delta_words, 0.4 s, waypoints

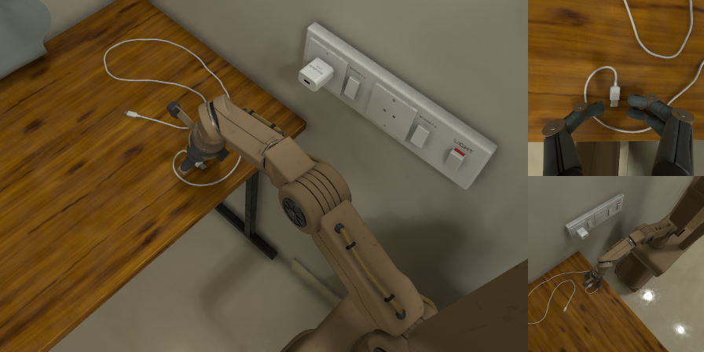R -89 894 590, -22 93 31, 61 -12 78, 26, tips 0 -21 108, 10 20 109, -10 19 110. Camera 932, 3 85 52, 100 -4 0

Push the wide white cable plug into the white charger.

R left 9 down 38 away 11 ccw 2 open 1t500500500i500500500m500500500
